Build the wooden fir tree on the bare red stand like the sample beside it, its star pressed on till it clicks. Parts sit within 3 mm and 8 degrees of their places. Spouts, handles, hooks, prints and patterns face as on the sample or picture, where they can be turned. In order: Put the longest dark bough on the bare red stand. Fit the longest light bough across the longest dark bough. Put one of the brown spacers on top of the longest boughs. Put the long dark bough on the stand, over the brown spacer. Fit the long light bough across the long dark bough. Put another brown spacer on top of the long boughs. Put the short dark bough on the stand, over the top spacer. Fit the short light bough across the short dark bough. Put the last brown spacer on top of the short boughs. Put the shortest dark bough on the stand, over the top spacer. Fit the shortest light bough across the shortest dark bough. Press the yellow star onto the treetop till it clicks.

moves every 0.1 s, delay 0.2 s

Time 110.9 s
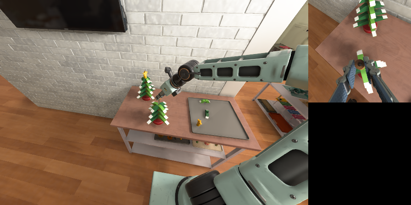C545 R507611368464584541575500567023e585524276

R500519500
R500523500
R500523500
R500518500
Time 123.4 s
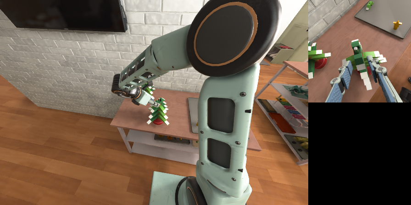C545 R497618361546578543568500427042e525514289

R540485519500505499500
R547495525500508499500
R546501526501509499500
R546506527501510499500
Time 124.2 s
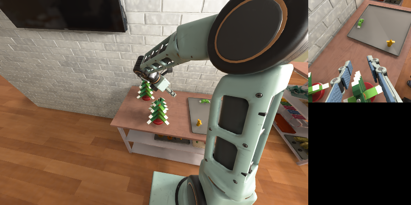C545 R526609376554577534553499415042e533513288

R543519526502509499500
R542521525502509499500
R541522524501509498500
R540525524501509498500
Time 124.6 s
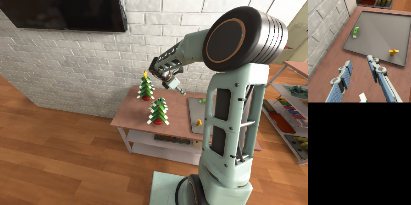C545 R546616387560575526541499409042e537520300

R540526525501509499500
R539526523501509499500
R539527523501509498500
R538528523501509498500
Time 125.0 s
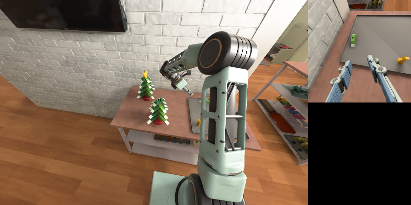C545 R563626398565574518527499404042e541530313

R538528522501509499500
R538530523501508499500
R537531523501508498500
R535529520501506498500
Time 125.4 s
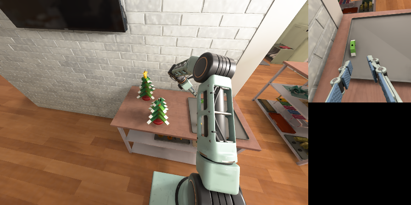C545 R580639407568572508513499401042e545546325

R533527518501505499500
R527521514
R519516511
R509507506
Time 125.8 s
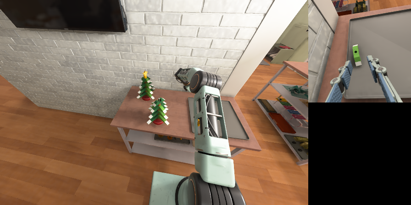C545 R596651416570571500502499400042e549567335

R502502502
hold
hold
R504511500
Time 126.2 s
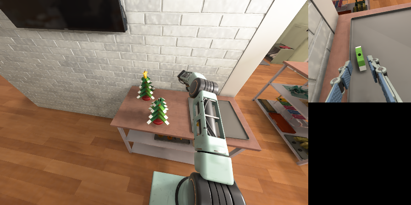C545 R601655419570571501502499400042e551574337

R507522500
R509527500
R509524500
R508519500
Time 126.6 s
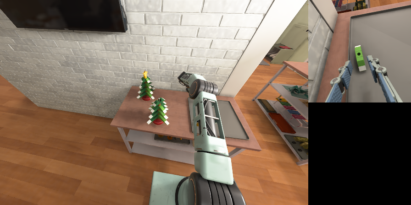C545 R603660419570571501502499400042e552576337

R505514500
R502507501
hold
hold
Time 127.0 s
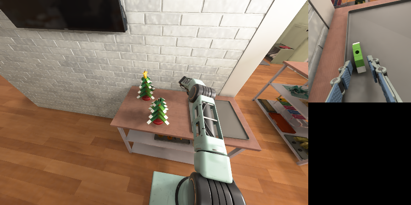C545 R606669419570571501502499400042e553583338

R500500500500500500460
R500500500500500500460
R500500500500500500460
hold
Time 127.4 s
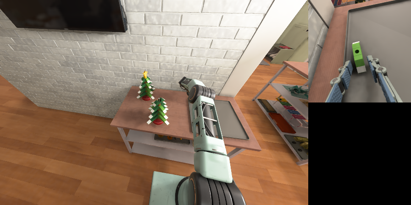C545 R606669419570571501502500400041e553584338

hold
hold
hold
hold
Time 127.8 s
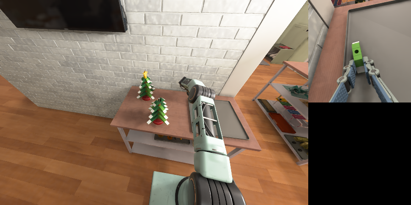C545 R606669419570571501502500400020e553584338

R499489500
R497478500
R485469500501497500500
R473467500502492500500
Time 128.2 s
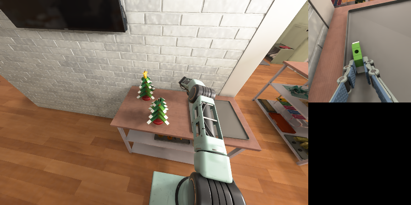C545 R606668419571571501502500400020e553582338

R468470499504488500500
R471477498505485501500
R474482497505483502500
R474483496505483502500
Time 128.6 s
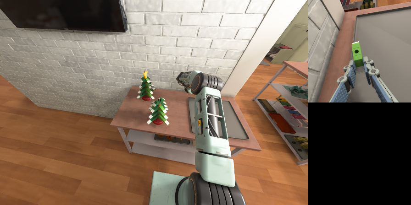C545 R596654419570570511513503401020e551564334

R475485495504483502500
R475485495504482502500
R475484494504482503500
R475484494504483503500
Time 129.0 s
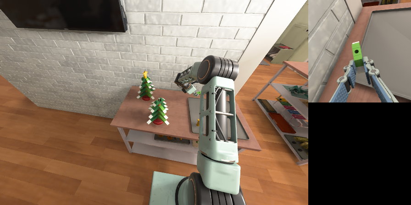C545 R585647418562570534538512408020e549544324

R475485493503483503500
R475486493502482502500
R475485492502482502500
R476485491502482503500
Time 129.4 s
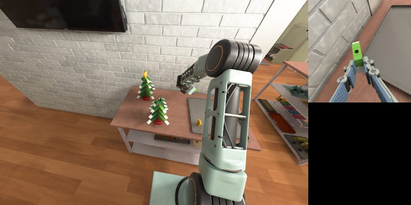C545 R574640415548570553560519422020e548531313

R476485489502482502500
R477485488501482502500
R477485488500482501500
R477485487500481501500
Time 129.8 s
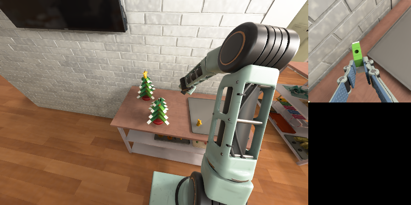C545 R563633411529569566578523442020e548522302

R477486486500481500500
R478486485500481500500
R479486485500482500500
R479486484499482499500
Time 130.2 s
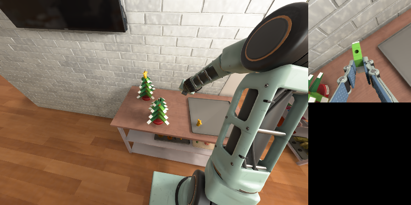C545 R553627405509569572591524465020e553517292

R479486483500482498500
R479487482500481498500
R481487482500481497500
R481488482500482497500
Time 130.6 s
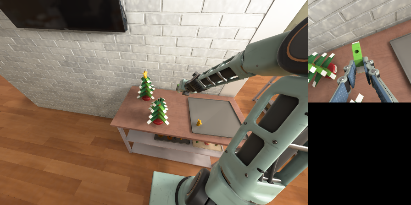C545 R544621397491570571597522491020e560514282

R481488481501482497500
R482489480501482497500
R483490480501482496500
R482490480501482495500
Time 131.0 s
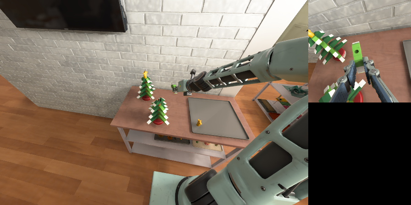C545 R535615389475570567597517518020e568513273

R482490479502482496500
R482491478502482496500
R482492478503483496500
R481492477503483496500
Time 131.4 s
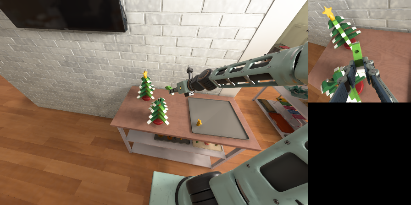C545 R528611379463571560590509543020e572514265

R478493474503485496500
R476495473502489497500
R478499478501494499500
R484502486500497500500
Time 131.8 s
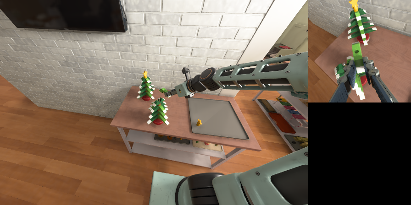C545 R519607369454571553577501564020e576514259

R491502493
hold
hold
hold
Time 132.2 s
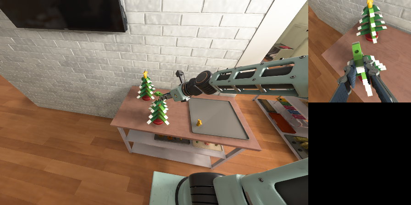C545 R512607362452571551573500569020e574513255

R500507501
R500513500
R500514500
R500512500
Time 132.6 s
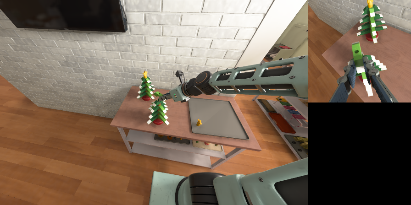C545 R512608362452571551573500569020e575514257

R500511500
R500509500
R500505500
hold
